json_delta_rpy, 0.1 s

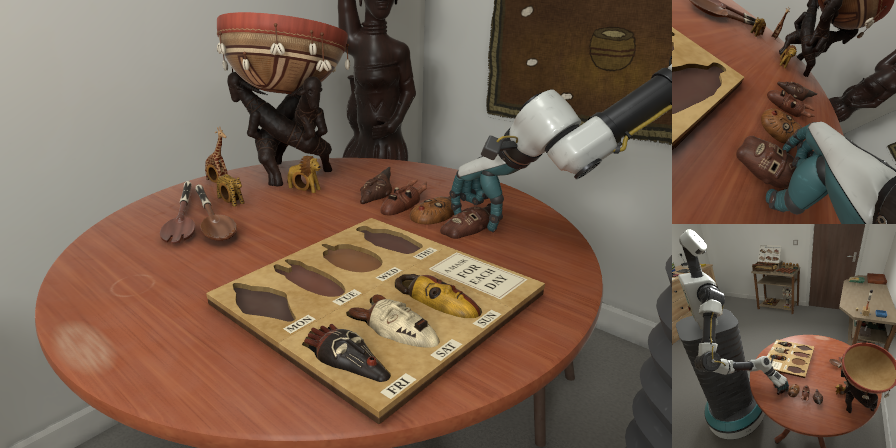R 223 -502 15, 2 -2 -100, 54 -84 2, 40, tips 14 9 124, 15 84 126, 7 44 74, -10 41 66, -21 39 59. Base. Camera 526 381 436, -6 -90 -42, -100 8 -4

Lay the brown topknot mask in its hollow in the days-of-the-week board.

{"arm": {"grip": 0.40}}
